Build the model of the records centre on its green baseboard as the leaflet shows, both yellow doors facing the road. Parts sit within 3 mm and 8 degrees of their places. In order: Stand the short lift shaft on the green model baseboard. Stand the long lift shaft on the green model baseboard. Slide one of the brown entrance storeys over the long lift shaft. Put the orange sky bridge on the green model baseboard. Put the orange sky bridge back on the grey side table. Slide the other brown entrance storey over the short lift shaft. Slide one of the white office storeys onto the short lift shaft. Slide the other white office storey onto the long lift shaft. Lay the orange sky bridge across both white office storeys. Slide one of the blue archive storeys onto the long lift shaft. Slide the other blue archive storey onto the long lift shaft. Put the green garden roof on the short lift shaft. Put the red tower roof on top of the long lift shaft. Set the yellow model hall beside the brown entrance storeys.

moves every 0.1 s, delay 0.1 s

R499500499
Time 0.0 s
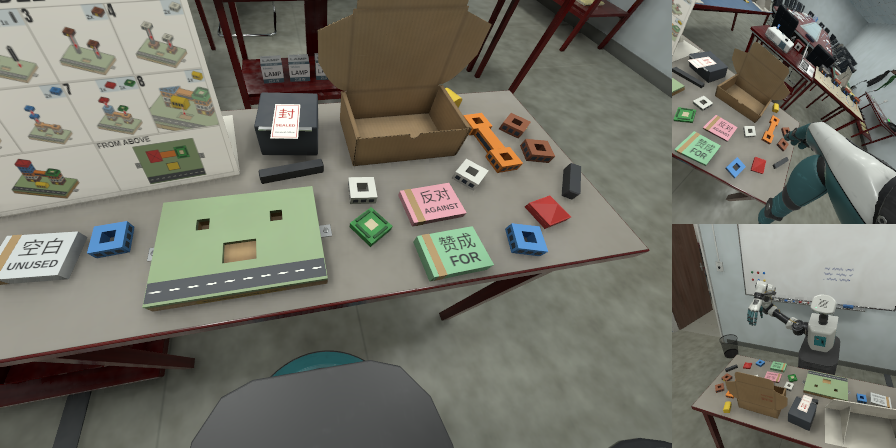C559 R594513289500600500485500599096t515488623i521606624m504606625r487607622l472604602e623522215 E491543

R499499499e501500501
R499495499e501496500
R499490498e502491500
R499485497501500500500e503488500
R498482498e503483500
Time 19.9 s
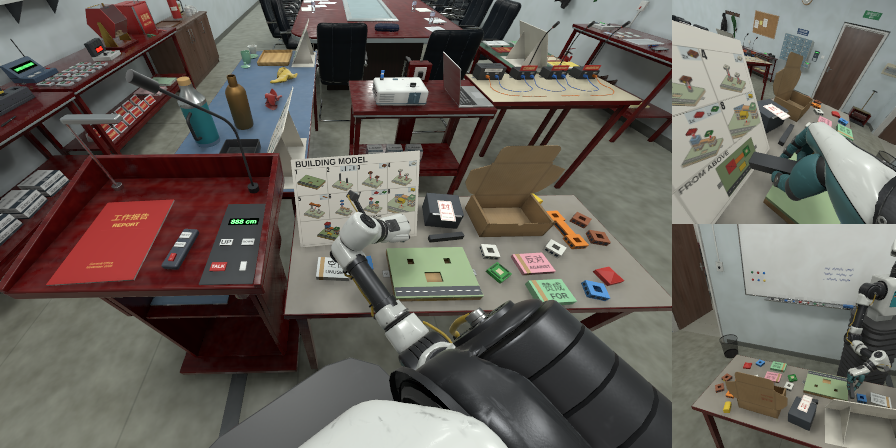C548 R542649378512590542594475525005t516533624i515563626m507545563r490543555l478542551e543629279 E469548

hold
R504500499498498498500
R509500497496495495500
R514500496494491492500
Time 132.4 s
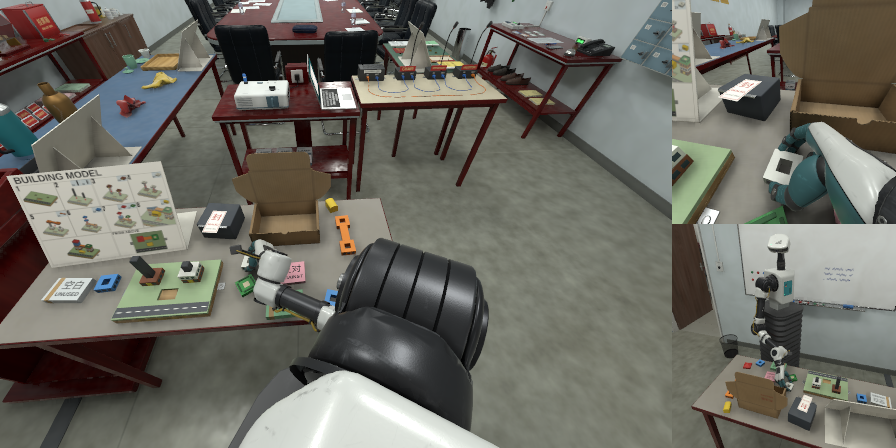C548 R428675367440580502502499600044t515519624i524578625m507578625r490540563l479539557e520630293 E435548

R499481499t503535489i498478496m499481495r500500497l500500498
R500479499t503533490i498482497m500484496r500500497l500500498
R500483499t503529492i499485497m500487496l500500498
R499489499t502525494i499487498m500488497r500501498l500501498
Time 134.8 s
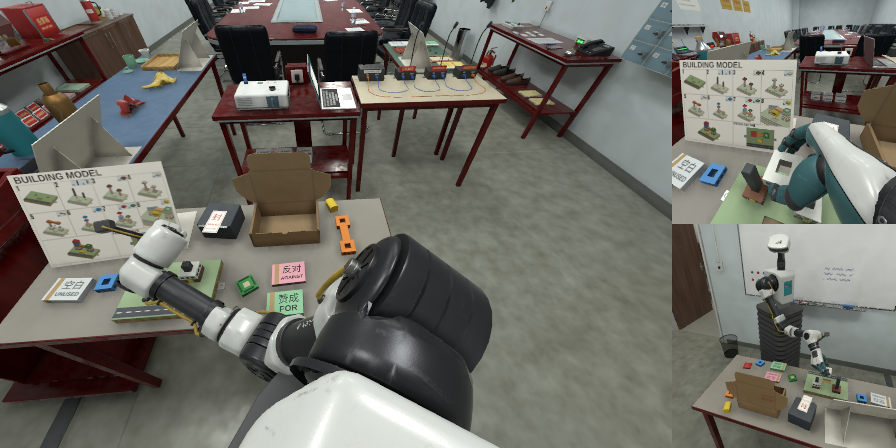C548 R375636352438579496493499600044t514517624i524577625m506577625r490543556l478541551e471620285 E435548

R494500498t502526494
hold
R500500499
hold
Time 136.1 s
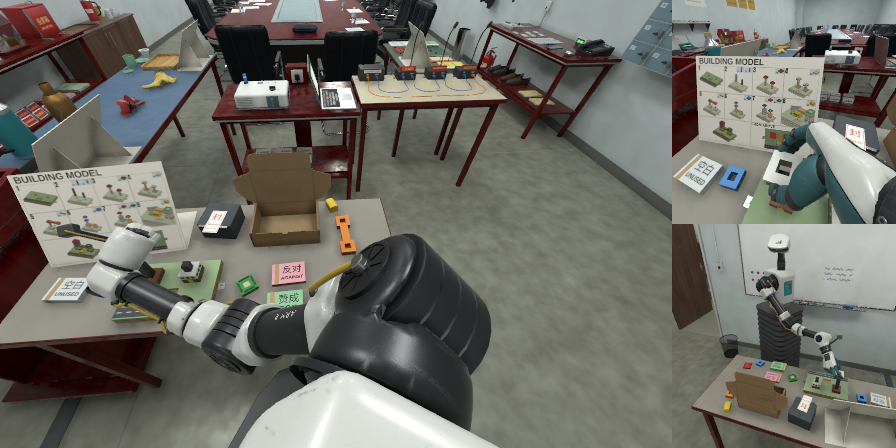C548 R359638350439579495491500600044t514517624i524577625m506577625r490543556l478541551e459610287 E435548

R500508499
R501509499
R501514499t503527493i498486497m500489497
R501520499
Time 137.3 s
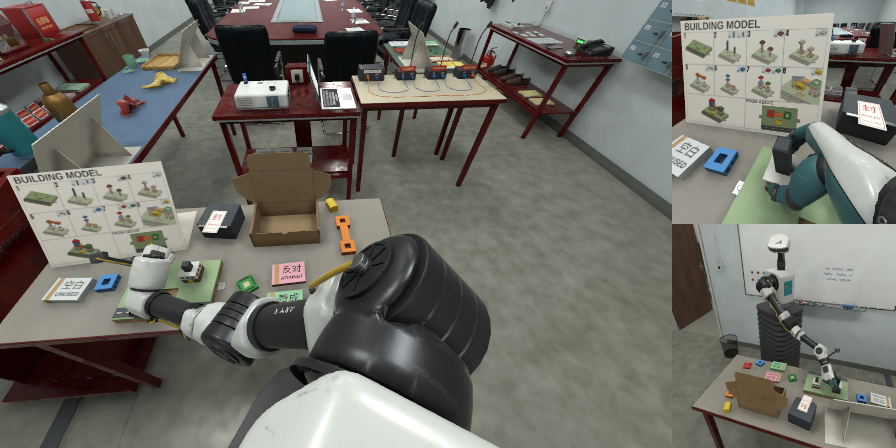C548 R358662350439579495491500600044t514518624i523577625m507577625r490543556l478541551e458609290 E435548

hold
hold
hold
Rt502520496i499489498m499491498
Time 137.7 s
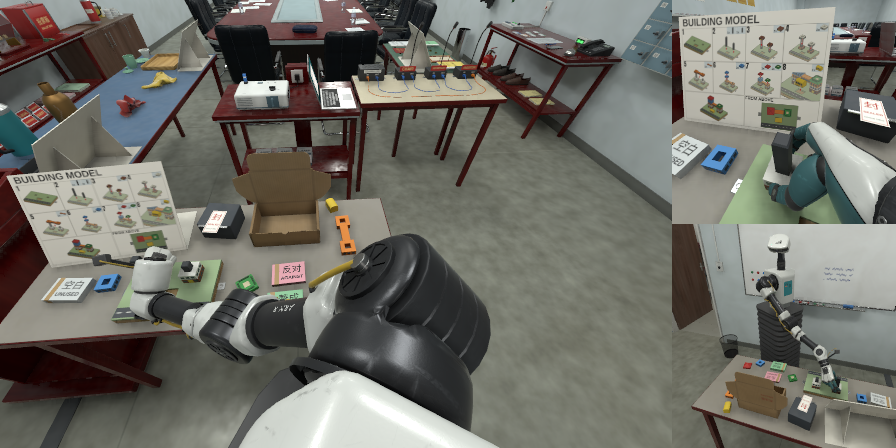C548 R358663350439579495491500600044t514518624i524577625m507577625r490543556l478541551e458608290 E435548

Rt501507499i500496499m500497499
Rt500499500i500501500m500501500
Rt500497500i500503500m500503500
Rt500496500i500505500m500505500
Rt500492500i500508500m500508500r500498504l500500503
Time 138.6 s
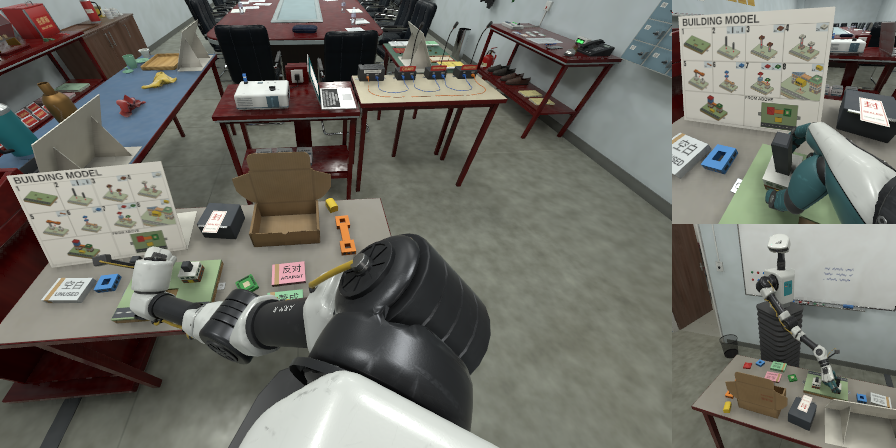C548 R358663350439579495491500600061t515509624i524585625m507585625r490541562l479540556e458608290 E435548

R507484500500501501500r500500502l500500502
R512477500498504502500r500500502
R518475502496509503500t500505500i500494500m500495500
R524475504494512505500l500500501
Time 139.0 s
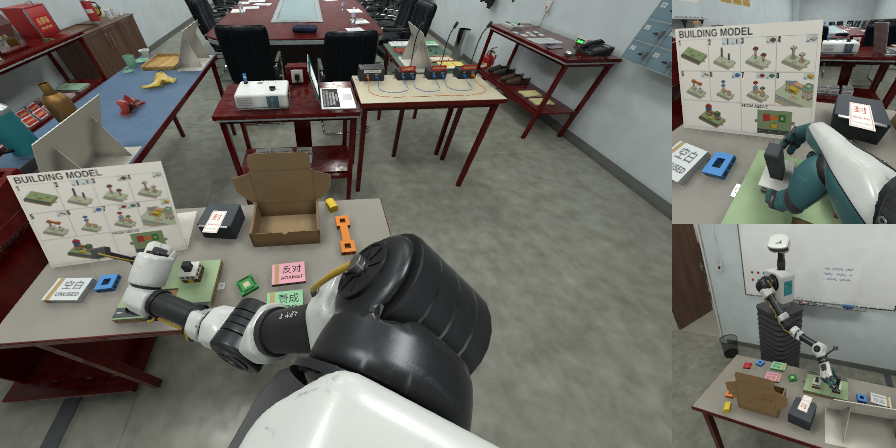C548 R362656351437578496495502600060t515509624i524584625m506584625r490540566l479539559e462612288 E435548

R529476506493515506500t500505500i500495500m500495500
R533479508492516506500t500504500i500495500m500495500
R535483509491516506500t500504500m500495500
R536488510490516506500t500504500m500497500
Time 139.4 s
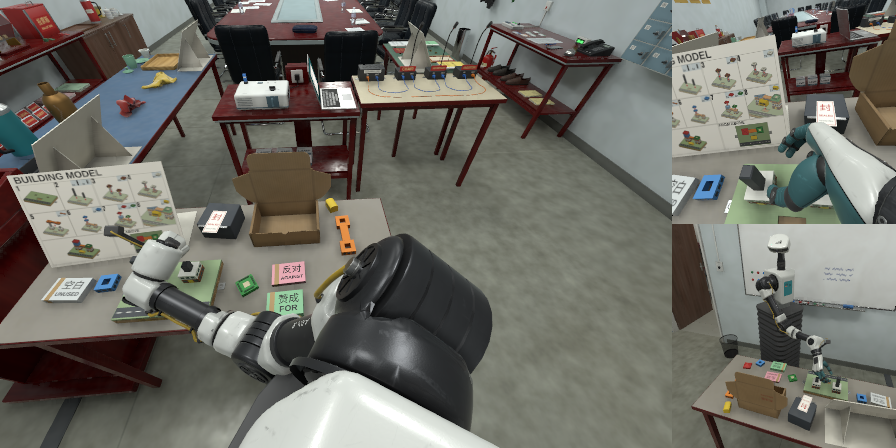C548 R374646354431572502516513598046t515515624i524577625m506577625r490540566l478539560e469619285 E435548

R537490510491516505500t500503500
R539493511491516505500t501511499i499494500m500495499r500500498l501500498
R541494511491517505500t500503500i500498500m500498500r500500499l501500500
R542496512492517504500t500498500i500501500m500501500r500500501
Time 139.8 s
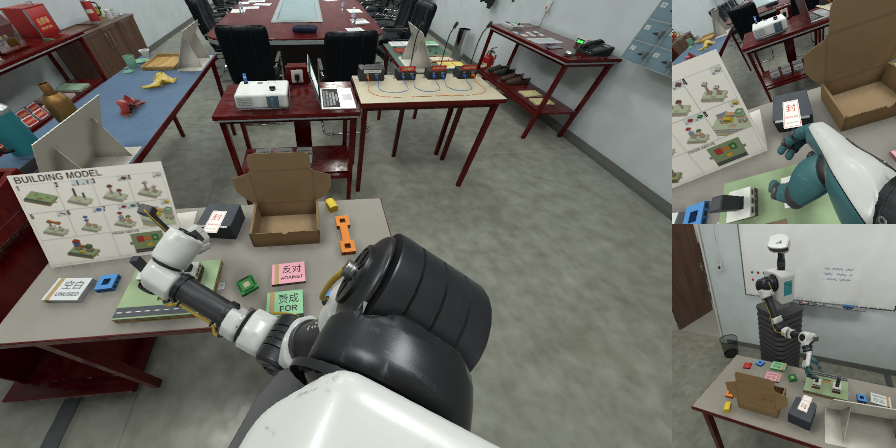C548 R391642359426567509536528589034t515523624i523572625m506573625r490540565l479539559e478624286 E435548

R542497512493517503500r500500501l500500501
R544499513493518503500t500497500
R546500513494518503500
R547501514494518502500
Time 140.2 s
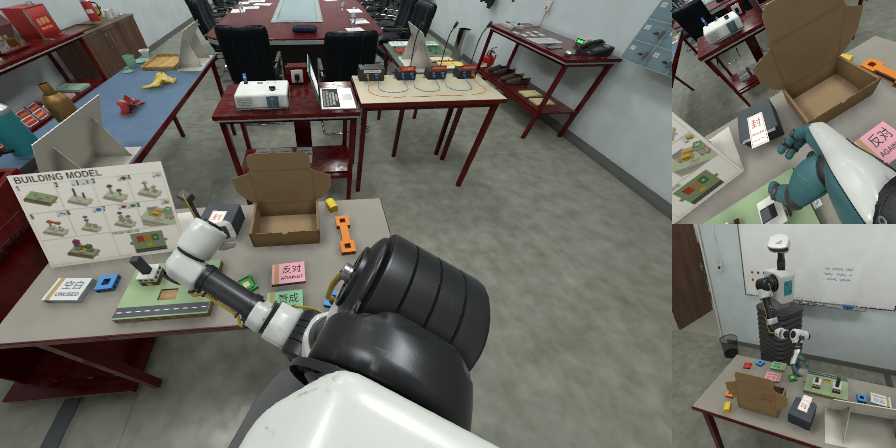C548 R409640365426564521555540573041t515519624i524575625m506575625r490540566l479539560e489627289 E435548

R548501514495519501500
R550502514495519500500
R550503514496518499500
R550503515497517497500
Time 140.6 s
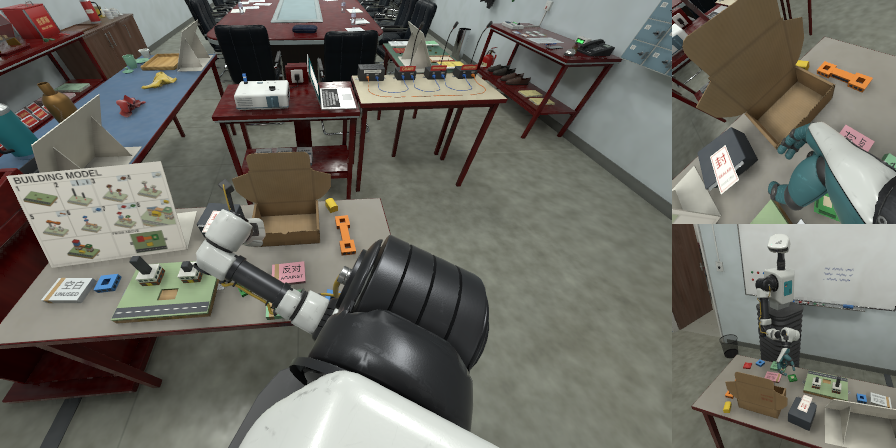C548 R430641372433565535572546552041t515519624i524575625m506575625r490540566l479539560e502629296 E435548

R551503515498517496500
R551504515499517495500
R550505515499515494500
R550506515499514492500
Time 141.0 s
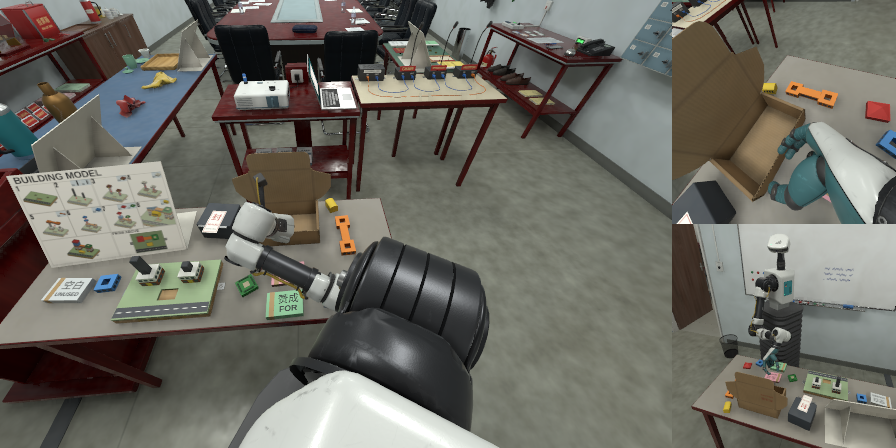C548 R450642378445569547584543534041t515519624i524575625m506575625r490540566l479539560e518626306 E435548

R550506515499513490500
R550508514499511488500
R549509514498508486500
R550512515496505484500
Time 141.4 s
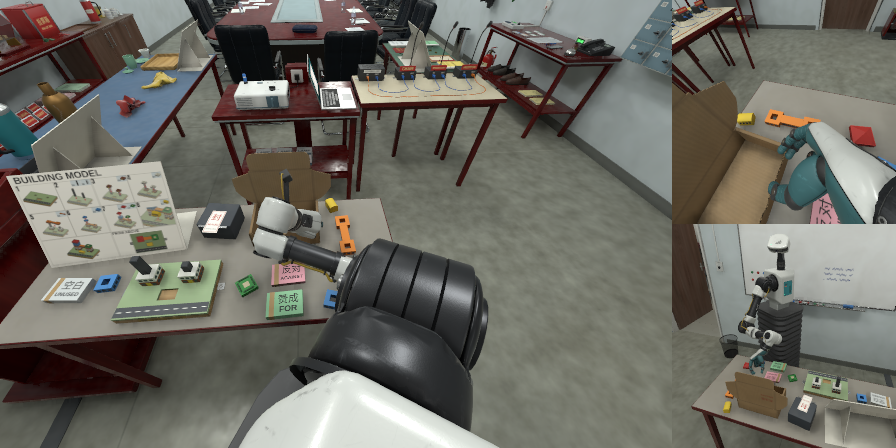C548 R475646386467577555594529515041t515519624i524575625m506575625r490540566l479539560e532619315 E435548

R548514515494503483500
R546519515493502483500
R542524514491500485500
R536532513489498489500
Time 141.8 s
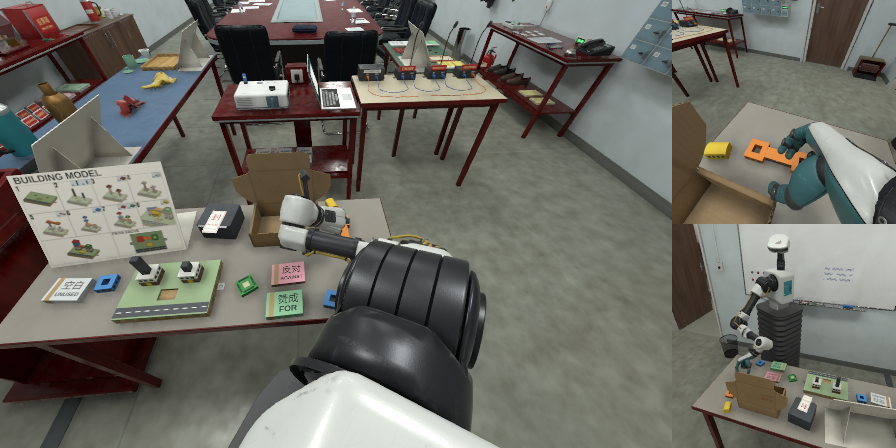C548 R494652392487586550599509510041t515519624i524575625m506575625r490540566l479539560e542610322 E435548

R528535511489497493500
R517531507492498497500
R508522504495498499500
R502513501
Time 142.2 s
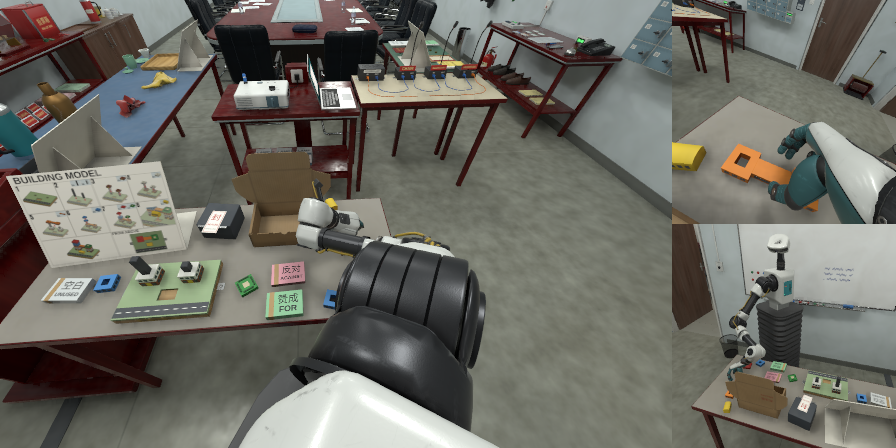C548 R507665396496593536599500513041t515519624i524575625m506575625r490540566l479539560e543609323 E435548

R500506500
hold
hold
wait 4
R499500499
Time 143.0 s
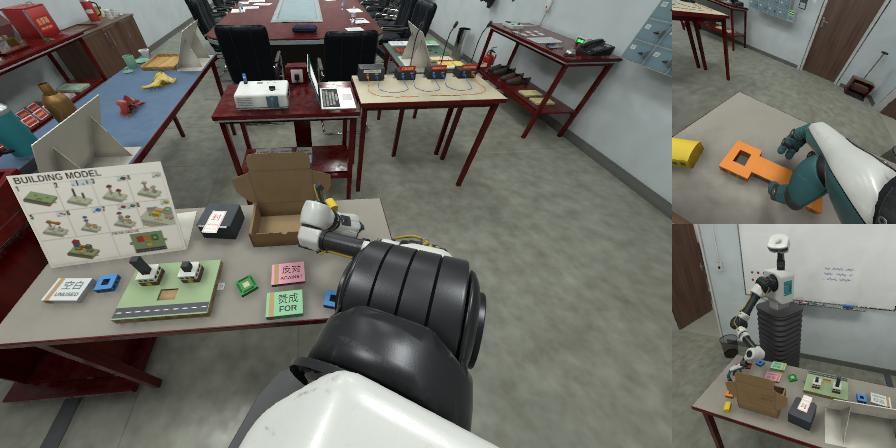C548 R508669397496594534599500514041t515519624i524575625m506575625r490540566l479539560e542610322 E435548

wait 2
R498508501499500501500
R498516503
R499517503
R499513501
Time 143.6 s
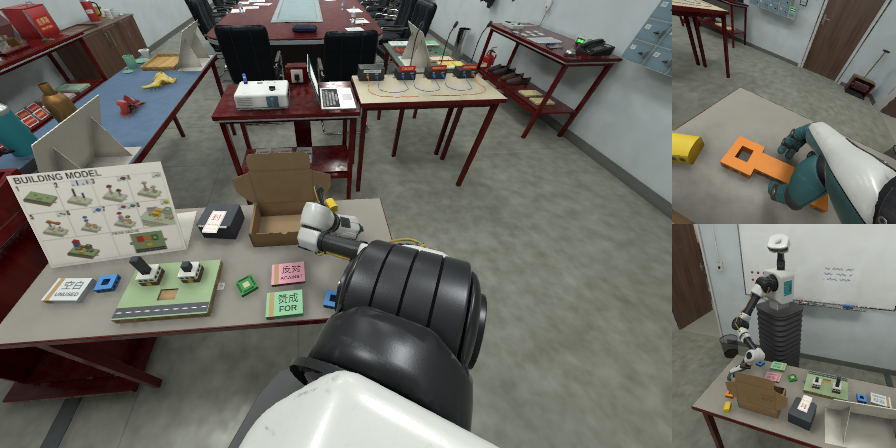C548 R507673398495594533599501514041t515519624i524575625m506575625r490540566l479539560e540612321 E435548

R499508500
hold
R499502499
Rt500506500i500495500m500496501
Rt500512500i500489500m500489501
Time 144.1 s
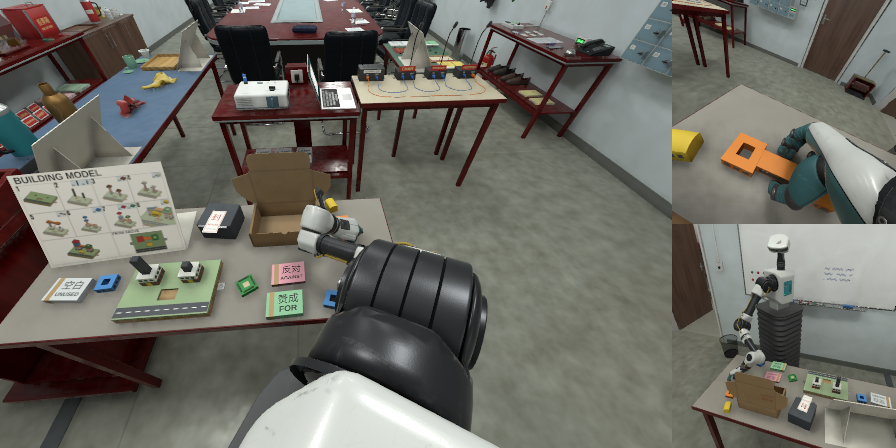C548 R507675398495594534599500514041t515519624i524575625m506575624r490540566l479539560e537614320 E435548

Rt500512500i500489500
Rt500502500i500499500m500499500
Rt501512496i499496498m500498498r500500498l500500498
Rt503527489i498488495m499491495r500500497
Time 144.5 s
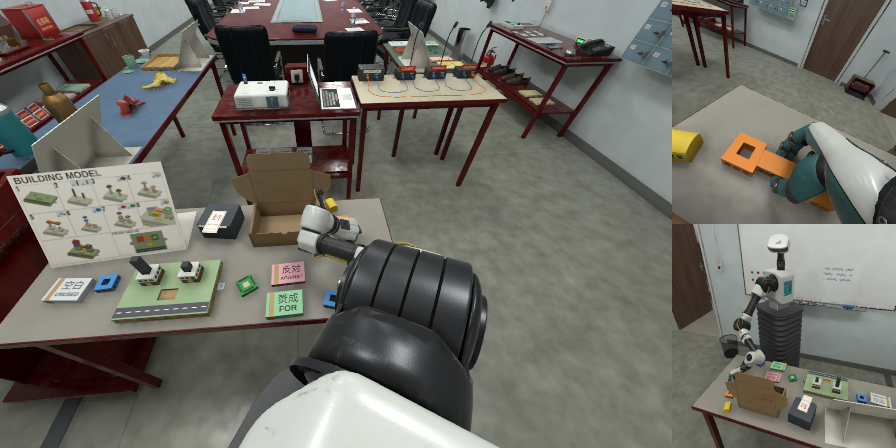C548 R507675398495594534599500514025t515527625i524567626m506567625r490540566l479539560e537614320 E435548

R499501499t504534485i498483494m499485494r500500497l501500497
R499494499t504531486i498482494m499485494r500500497
R500487499t504532485i497479493m499482493r500500497l501500498
R500480499t504529488i498481494m499484494r500500497l500500498
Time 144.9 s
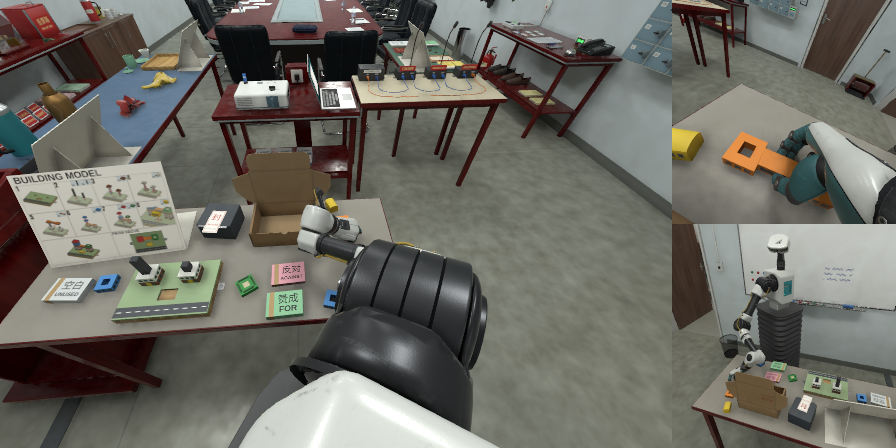C548 R507675398495594533599500514022t515531623i524567625m506568624r490540563l479539557e538613320 E435548

R500478499t503522492i498485496m500488496r500500497l500500498
R499482499t503526490i498484495m500487496l500500498
R499488500t504530487i498482494m499485494r500501497l500501498
Rt504534485i498480493m499483493l500501498
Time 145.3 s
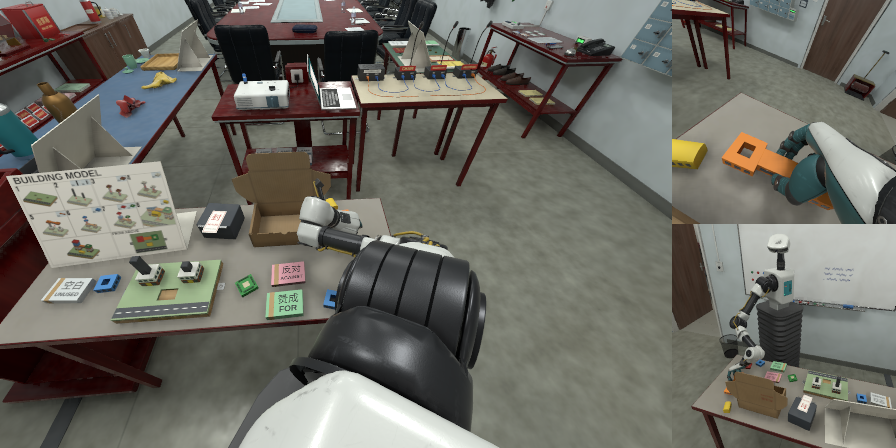C548 R507667398495594534599501514022t515530623i523567625m507567624r490540559l479539554e542609324 E435548

hold
Rr499501499l500501499
Rl500501499
R499498498
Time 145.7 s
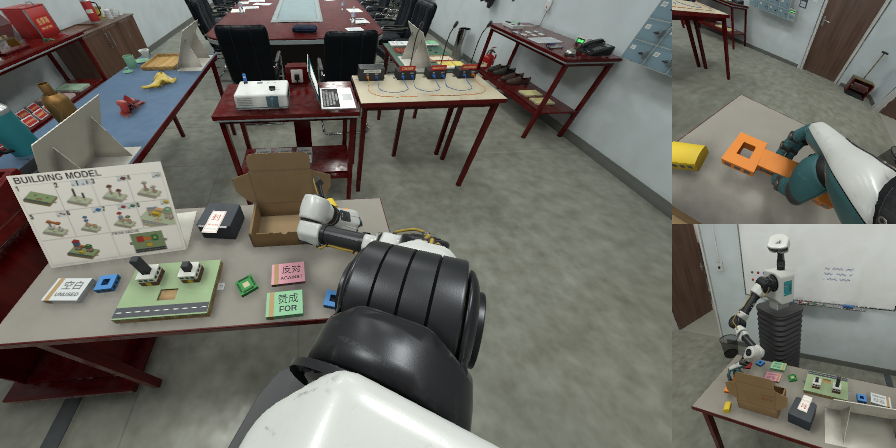C548 R507665398495594534599501514022t515530623i524567625m507567625r490541557l478541552e543608325 E435548

R495493494503498499500r500502499
R489486488506496498500
R481479480508494498500
R475474474509492498500
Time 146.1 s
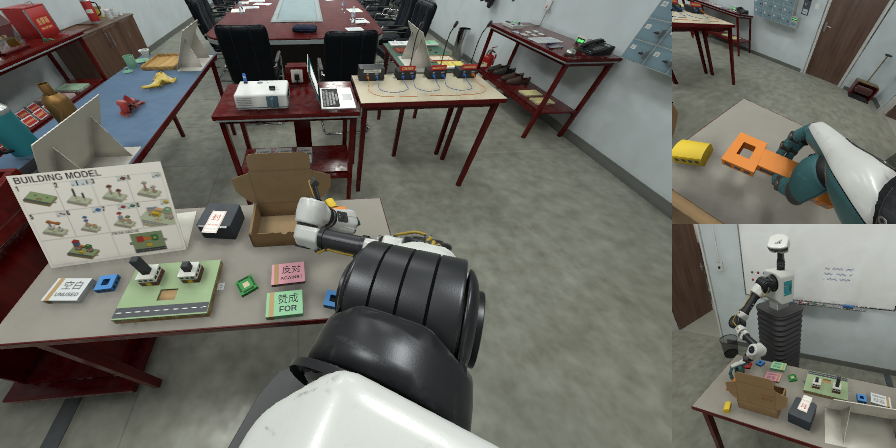C548 R504661395495592539598498518022t515530623i524566625m507567625r490543556l478541551e544608323 E435548

R473474473507489498500
R473477474504486499500
R475481476500484499500
R476484478498483499500
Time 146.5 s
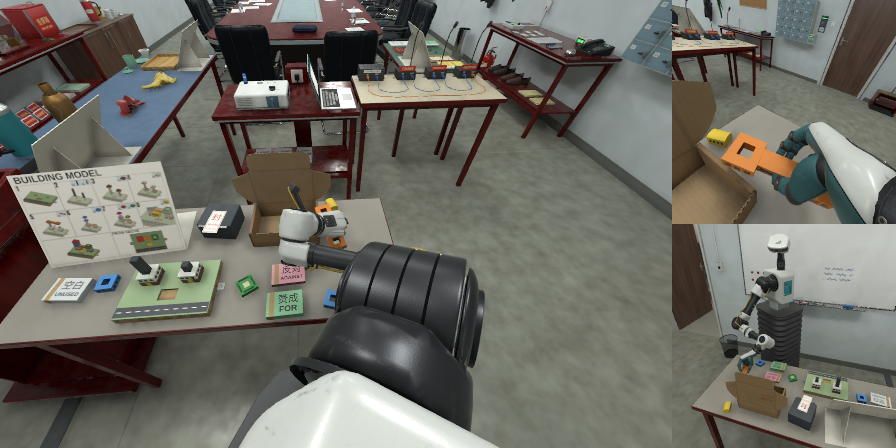C548 R492650384489589545594494535022t515530623i524566625m507567625r490543556l478541551e544614316 E435548

R477487480497483498500
R476488480496483498500
R477488480496483499500
R478488481496483499500
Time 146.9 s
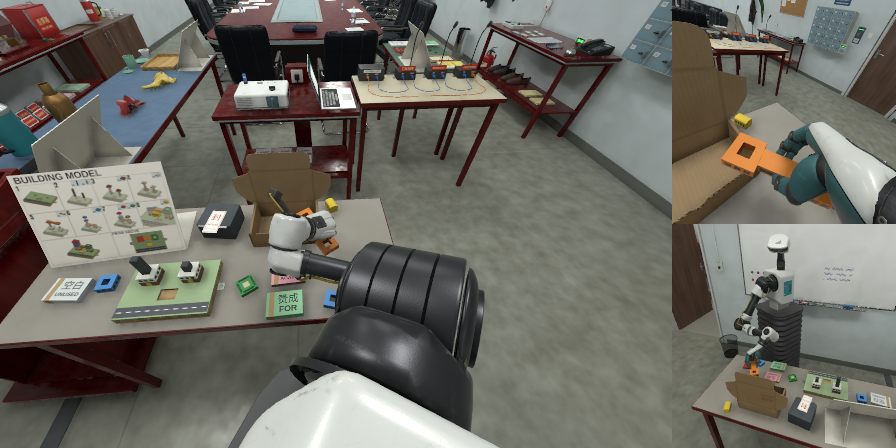C548 R482644375481591536582494557022t515530623i524566625m507567625r490543556l478541551e543617312 E435548

R478489481496483499500
R477489481496482499500
R477489481497482499500
R478489481497483500500
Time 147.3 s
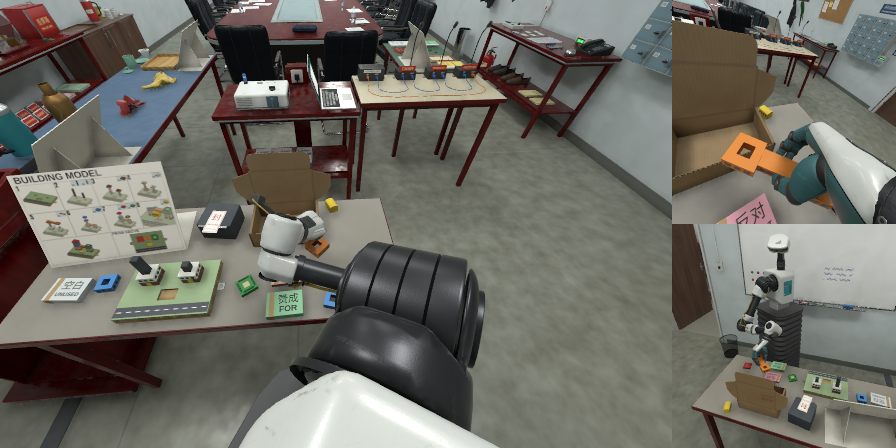C548 R474640368475593527567497574022t515530623i524566625m507567625r490543556l478541551e540620307 E435548

R480490482497485500500
R483492485498487500500
R487494489499490500500
R492497493500494500500
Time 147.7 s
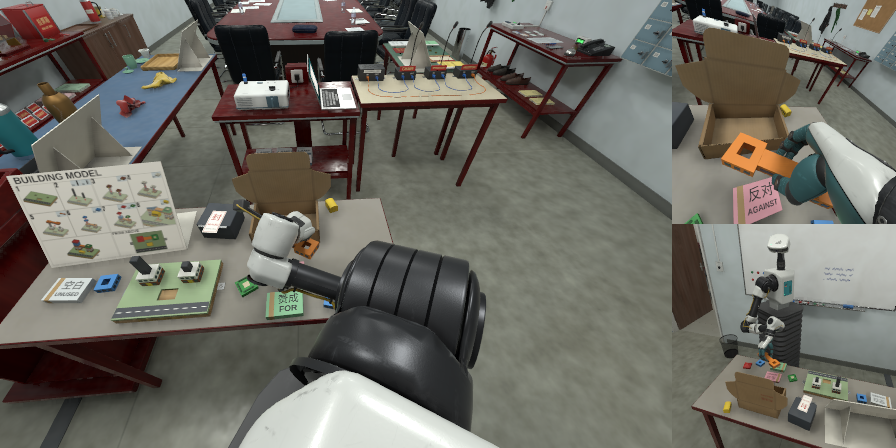C548 R465635360471594516547500589022t515530623i524566625m507567625r490543556l478541551e536624303 E435548

hold
hold
R499500499
hold
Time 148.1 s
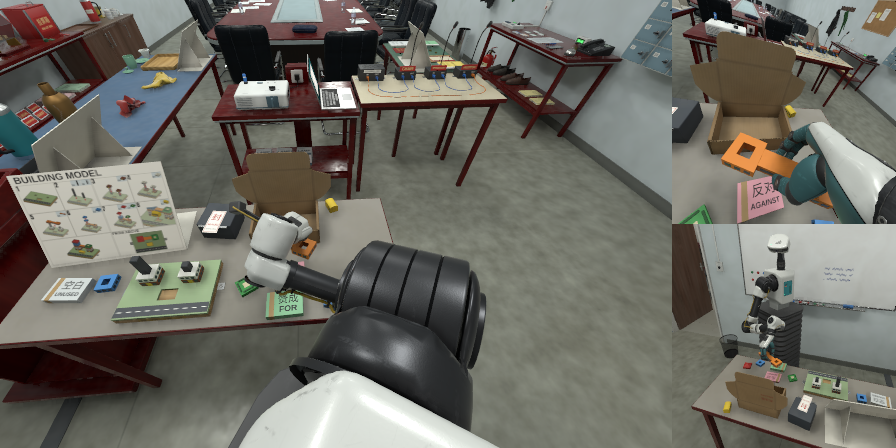C548 R464635359470594515544499590022t515530623i524566625m507567625r490543556l478541551e535625301 E435548

Rt506534485 B500500501
B502498508
B506493520
B511489535
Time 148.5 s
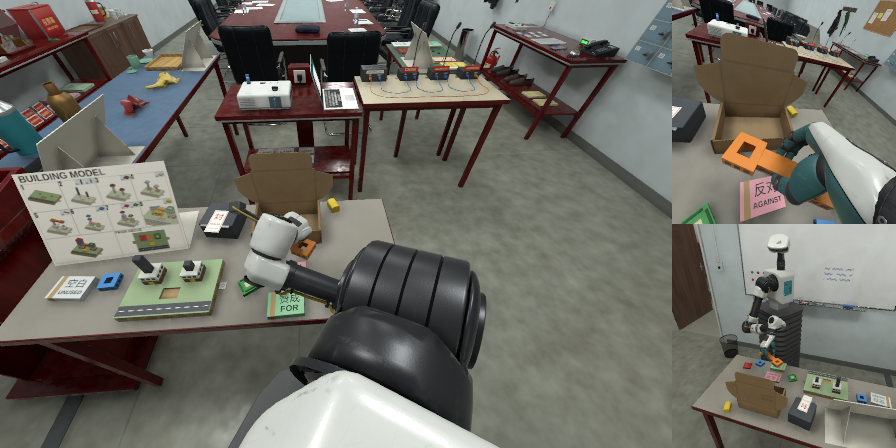C548 R464634359470594515544499590022t516530624i524566625m507567625r490543556l478541551e535625301 E435548

B515485548
B518482559
B521480566
B523478573
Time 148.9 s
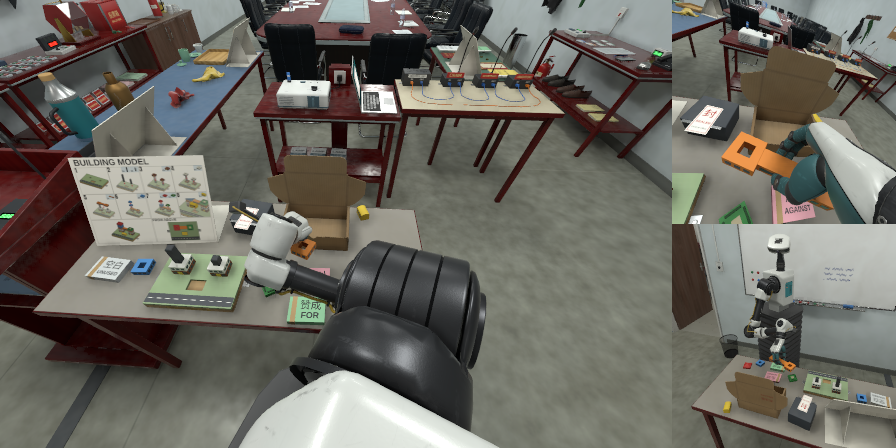C548 R464635359470594515544499590022t516530624i524566625m507567625r490543556l478541551e535625301 E435548

B523477575
B522478573
B521480567
B519482560
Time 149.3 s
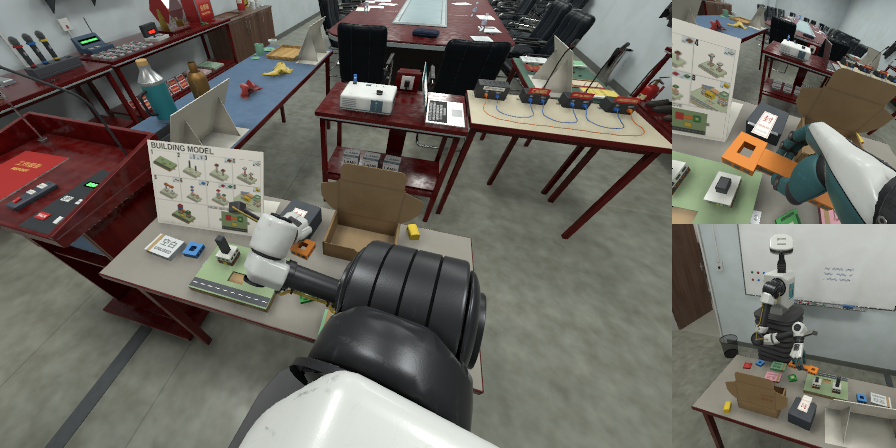C548 R464635359470594515544500590022t516530624i524566625m507567625r490543556l478541551e537625298 E435548

B515485549
B511489537
B507493522
hold
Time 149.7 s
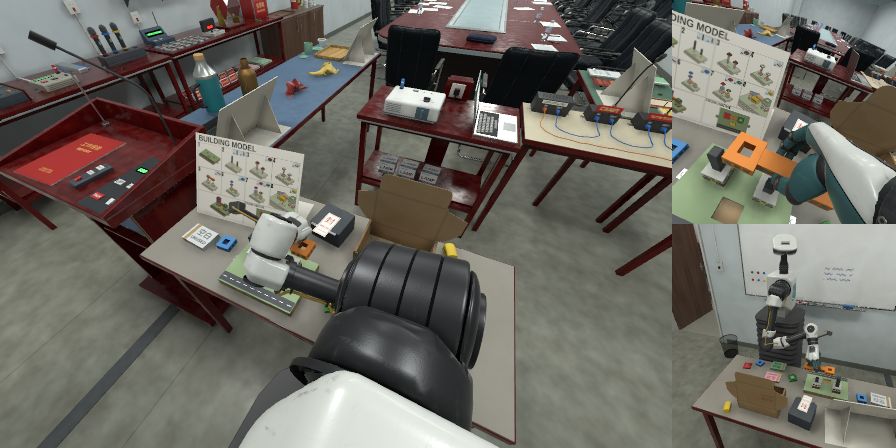C548 R464635358470594515544499590022t516530624i524566625m507567625r490543556l478541551e535625300 E435548

hold
hold
Rt504533485i497480493m499484494
hold
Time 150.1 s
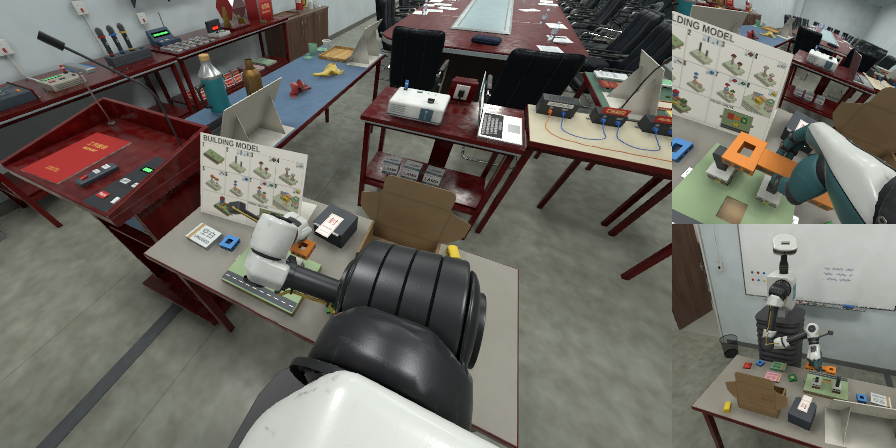C548 R464635359470594515544499590022t516530624i524566625m507567625r490543556l478541551e534625301 E435548

hold
hold
R500504497
R501508496
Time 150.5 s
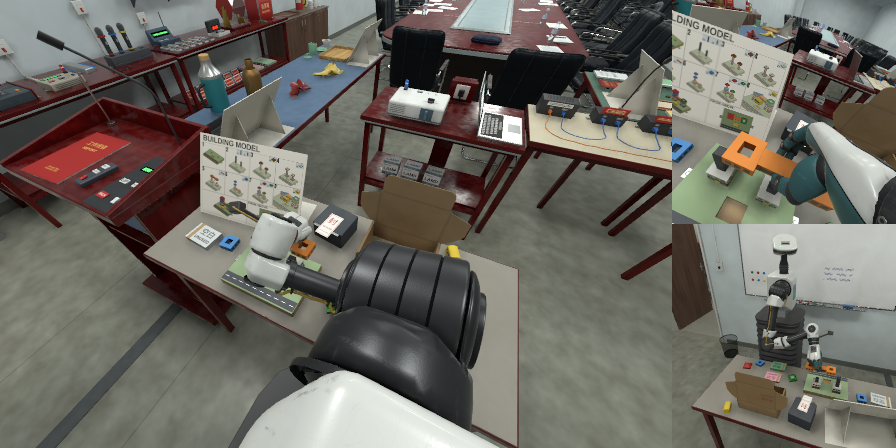C548 R464635359470594515544499590022t516530624i524566625m507567625r490543556l478541551e535625301 E435548

R500507497
R498503499
hold
hold
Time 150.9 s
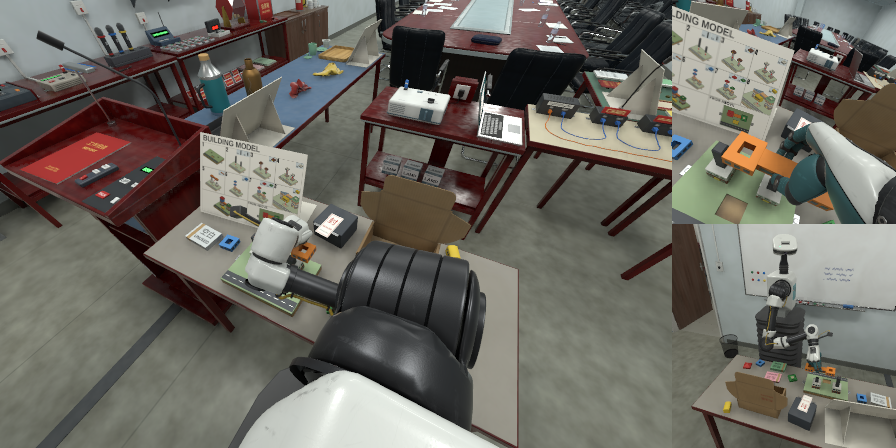C548 R464637358470594515544499590022t516530624i524566625m507567625r490543556l478541551e535626299 E435548

Rt503532486m499485493
hold
hold
R491501503
